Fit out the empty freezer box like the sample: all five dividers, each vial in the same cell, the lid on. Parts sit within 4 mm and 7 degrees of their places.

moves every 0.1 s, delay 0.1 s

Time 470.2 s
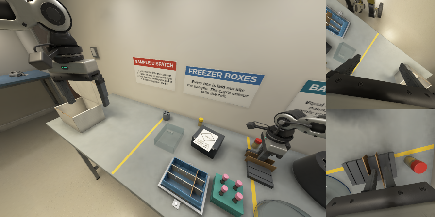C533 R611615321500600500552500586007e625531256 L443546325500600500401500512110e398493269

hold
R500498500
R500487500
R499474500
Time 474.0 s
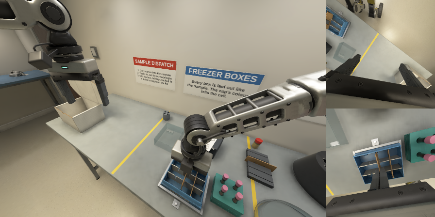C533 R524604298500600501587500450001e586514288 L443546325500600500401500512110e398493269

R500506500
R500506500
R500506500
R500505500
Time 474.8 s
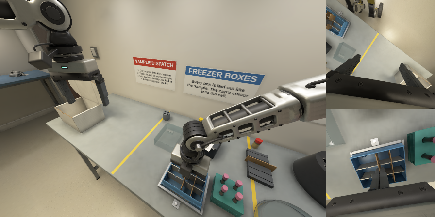C533 R524609298500600501587500450001e585517289 L443546325500600500401500512110e398493269

R500506500
R500506500
R500505500
R500505500
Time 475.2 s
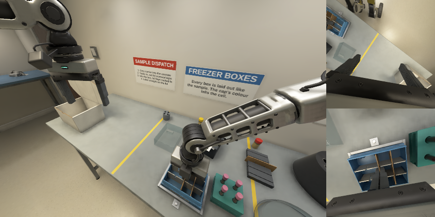C533 R524612298500600501587500450001e585519290 L443546325500600500401500512110e398493269

R500504500
hold
hold
R500501500500500500515
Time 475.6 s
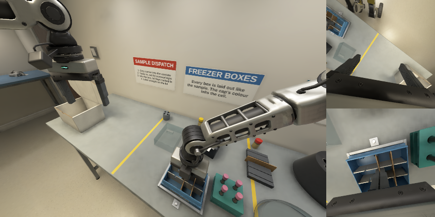C533 R524613299500600500587500450001e585519290 L443546325500600500401500512110e398493269

R500498500
R500488500
R501476500500499500500
R505467501500497500500e510480490
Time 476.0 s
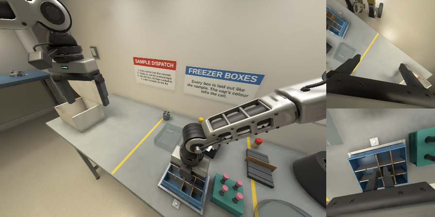C533 R524608298500600500587500451016e586517289 L443546325500600500401500512110e398493269

R512464503500494500500e517477485
R526467505500487500500
R540475507500479500503
R548483509500474500500
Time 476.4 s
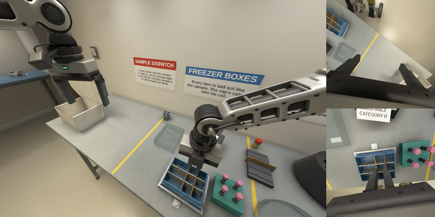C533 R532596300500600501593500463016e593510284 L443546325500600500401500512110e398493269

R552489510499472500500
R553495510499471500500
R553499510500471500500
R553500510501471499500e529511469
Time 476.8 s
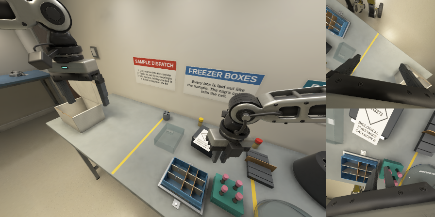C533 R557592305499600500600501509019e615514267 L443546325500600500401500512110e397493269

R554500510500471499503e524508470
R553500511500471500500
R553501511500471500500
R553504510500470499500
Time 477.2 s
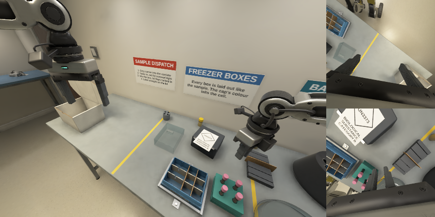C533 R580592309499600500588501548022e624519255 L443546325500600500401500512110e397493269

R553506510500470499500
R550510510500472500500
R545513509501475500500
R534517507501481499500
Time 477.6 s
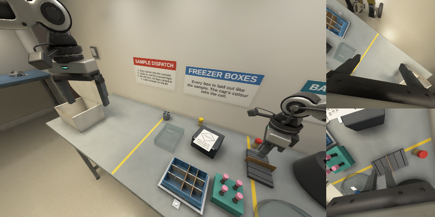C533 R601596313499600500562501579022e628524248 L443546325500600500401500512110e397493269

R523520504500488499500
R511520502500493499500
R503517501
R500510500
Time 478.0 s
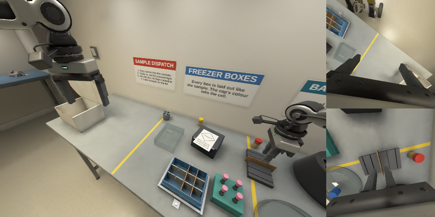C533 R607603314500600499552501586022e628527248 L443546325500600500401500512110e397493269

R500505500
hold
R500501500
hold
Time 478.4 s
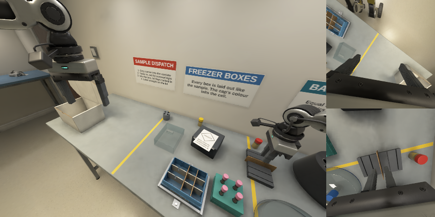C533 R608605314500600500552500586022e628528249 L443546325500600500401500512110e398493269

hold
R500510500
R500519500
R500521500
R500517500
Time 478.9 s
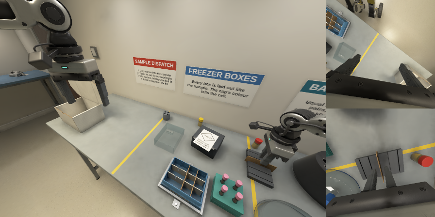C533 R607612314500600500552500586022e628529251 L443546325500600500401500512110e398493269

R500511500
R500505500500500500478
hold
hold
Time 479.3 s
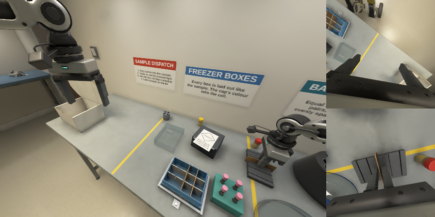C533 R608615314500600499552500586001e627530252 L443546325500600500401500512110e398493269

hold
R500498500
R500488500
R500475500
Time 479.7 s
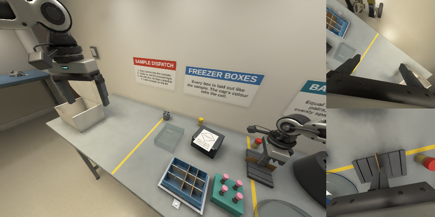C533 R607614314500600499552500586001e627530251 L443546325500600500401500512110e398493269

R499463500500501500500
R495457499500502501500
R484458498500508501500
R471463497500514500500
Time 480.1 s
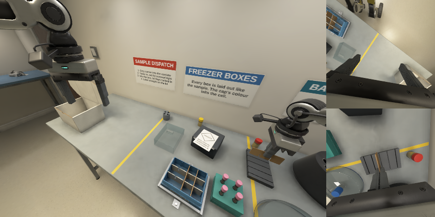C533 R605596314499600500556500583001e628526247 L443546325500600500401500512110e397493269

R455472495500522500500
R443481493499528500500e490483517
R438489492499530500500e485483525
R437494492500531500500e482484528
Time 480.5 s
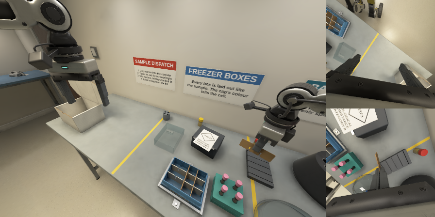C533 R586587312500600500579500562001e626521251 L443546325500600500401500512110e398493269

R437498492500532500500e478484531
R437499492500532501500
R437500492500532501500
R436501492499532501500
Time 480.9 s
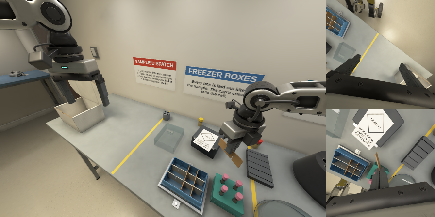C533 R555586308500600500599500515001e613513268 L443546325500600500401500512110e398493269

R437503492499532500500e456486536
R438506493500531500500e452488534
R442510493500529500500e452493530
R448514494500526501500e454499525
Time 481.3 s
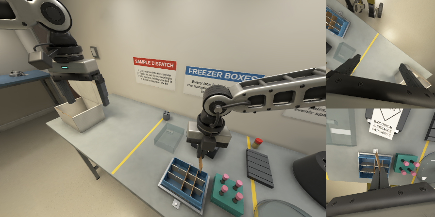C533 R529589304501600500596499471001e593509283 L443546325500600500401500512110e398493269

R461519496500520501500
R475522497500513501500
R488522498500507500500
R496518500
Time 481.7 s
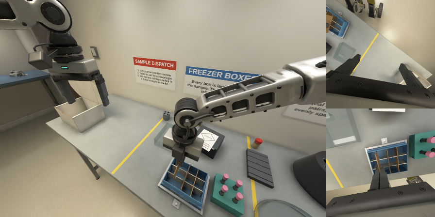C533 R517597303500600499587500451001e581511289 L443546325500600500401500512110e398493269

R499512500
R500506500
R501502500
R501501500
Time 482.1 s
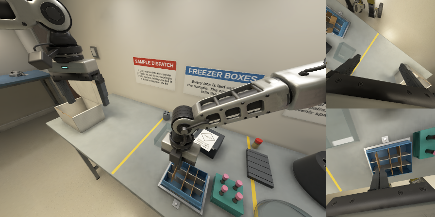C533 R517601303500600499587500451001e580513290 L443546325500600500401500512110e398493269

hold
R500500500
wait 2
R500501500
R500504500501500500500
R500506500
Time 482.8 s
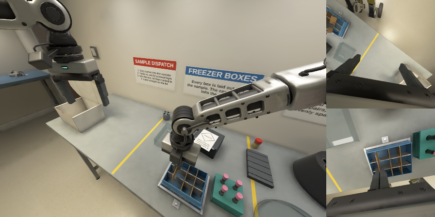C533 R517601303500600500587500451001e580513290 L443546325500600500401500512110e398493269

R500506500501501500500
R500505500
R500506500
R500506500
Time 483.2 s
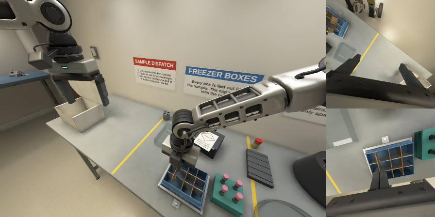C533 R517604303500600501587500450001e579515291 L443546325500600500401500512110e398493269

R500506500
R500506500
R500508500
R500507500
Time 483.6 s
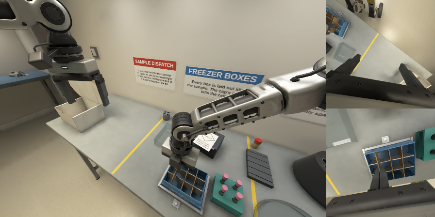C533 R517606303500600501587500450001e579516291 L443546325500600500401500512110e398493269

R500506500
R500505500
R500506500
R500506500
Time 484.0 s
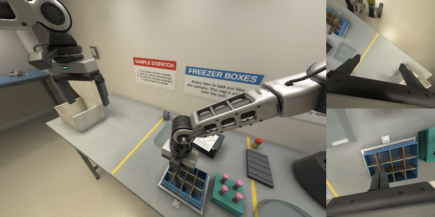C533 R517608303500600501587500450001e578517292 L443546325500600500401500512110e398493269

R500506500
R500506500
R500506500
R500505500
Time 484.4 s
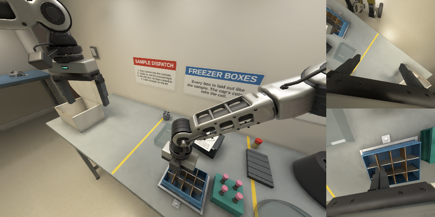C533 R517611303500600501587500450001e578519292 L443546325500600500401500512110e398493269

R500505500
R500506500
R500505500
hold
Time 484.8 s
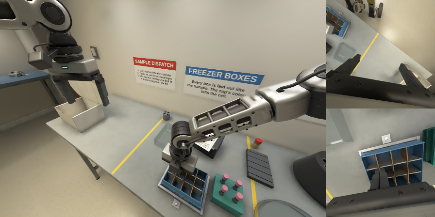C533 R517614303500600501587500450001e577520293 L443546325500600500401500512110e398493269

hold
R500501500500500500515
R500498500
R500487500
R501475500500499500500
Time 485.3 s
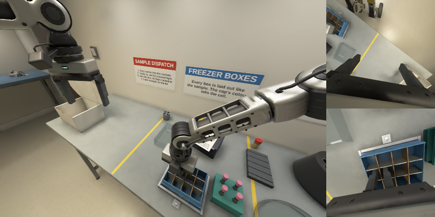C533 R517613303500600501587500450016e578519292 L443546325500600500401500512110e398493269

R506466502500496500500
R513462504499491500504
R525467508497483501500
R536477512496475501503
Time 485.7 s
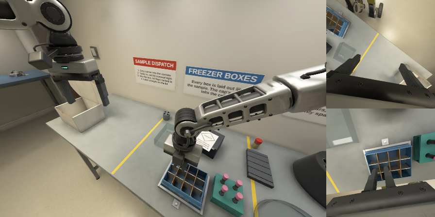C533 R521598304500600500591500459020e587513288 L443546325500600500401500512110e398493269

R542485514496471500500
R543488514496470500504e529502484
R544492514495470500500e525503485
R544495514495470499505
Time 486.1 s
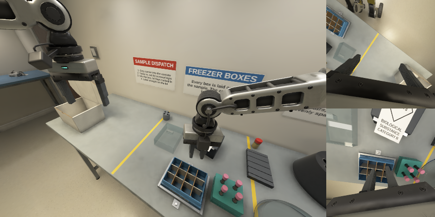C533 R538592310500600494600500499027e600514281 L443546325500600500401500512110e398493269

R544497514496469498500
R544498514497469498505
R544499514496470498500
R544500515496470498504
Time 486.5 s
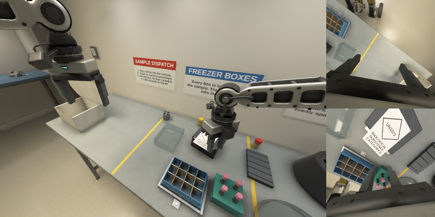C533 R555590315505599489593499537037e606516277 L443546325500600500401500512110e398493269

R544501515497469497500
R545500515497469496503
R545500515497470496500
R545500516498470496503e507500493
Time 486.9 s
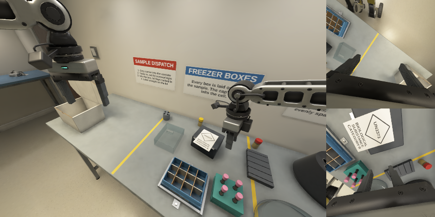C533 R576590322515598488564499577044e611519273 L443546325500600500401500512110e398493269

R545500516498470496500e507501493
R544500517498470496500e507501492
R544503516499470496500
R544504517500469496500
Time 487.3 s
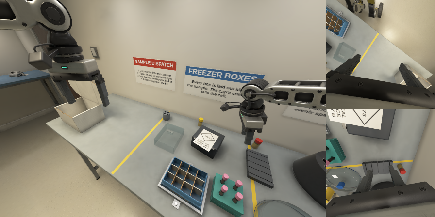C533 R593591328523597493530500595047e613519271 L443546325500600500401500512110e398493269

R544507517500469495500
R543508517500470495500
R540510517500472495500
R536511515500475496500
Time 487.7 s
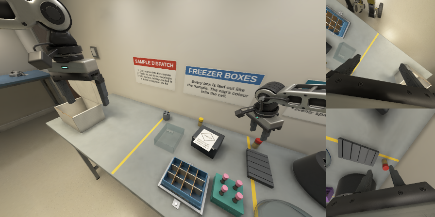C533 R612593336530595505486499599047e617522267 L443546325500600500401500512110e398493269

R523513510501483498500
R510513504501492499500
R503510501
R501506501
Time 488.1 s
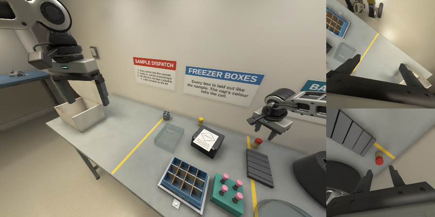C533 R622599340531594514461500592047e619526265 L443546325500600500401500512110e398493269

R500502500500500500500
hold
R500500500
hold
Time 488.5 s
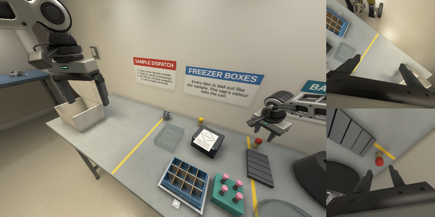C533 R623600340531594514461500592047e619526265 L443546325500600500401500512110e398493269

hold
hold
R499510499
R498519499
R499522500
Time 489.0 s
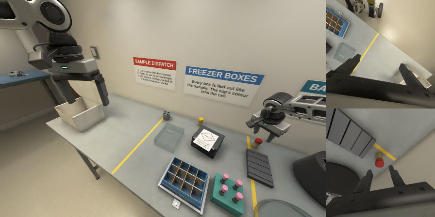C533 R622603340531594513461500592047e619527265 L443546325500600500401500512110e398493269

R500517500e496503507
R500511500e497501505
R500504500500500499475e499502502
Re500503501
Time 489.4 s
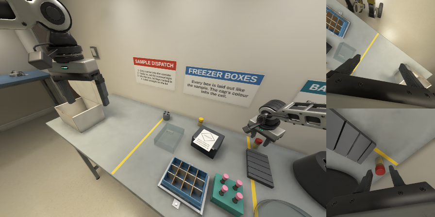C533 R622609340531594513461500592046e618529267 L443546325500600500401500512110e398493269

hold
hold
R500499500
R500489500500500501496
R500477500
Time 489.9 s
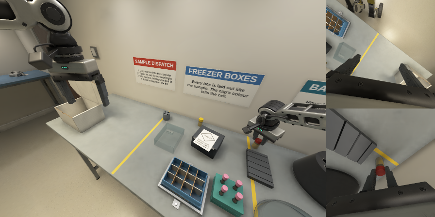C533 R622609340532594513461500592026e618530267 L443546325500600500401500512110e398493269

R500465500500500500500
R498460500
R491459498
R482462495500499500500e499481496
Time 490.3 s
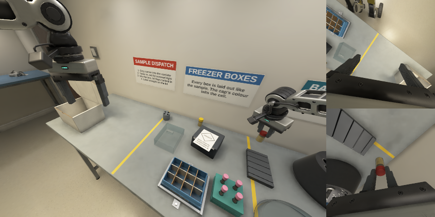C533 R621594340532594513461500592026e619525265 L443546325500600500401500512110e398493269

R466469491
R452477487500498500500
R443484485499498500500
R439489484499498500500
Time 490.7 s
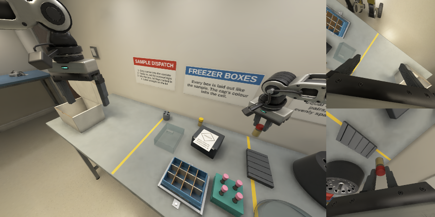C533 R606582335532594515459500591026e619518263 L443546325500600500401500512110e398493269

R437494484500498500500
R437498484500498500500e480487518
R437501484499498501500
R437501484499498501500
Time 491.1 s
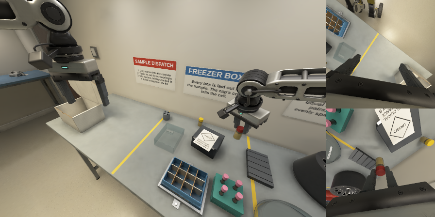C533 R579579329532594515456500590026e612513269 L443546325500600500401500512110e398493269

R437500483500497501500
R437500483
R437503484500498500500e459493525
R438505484499498500500e454494524
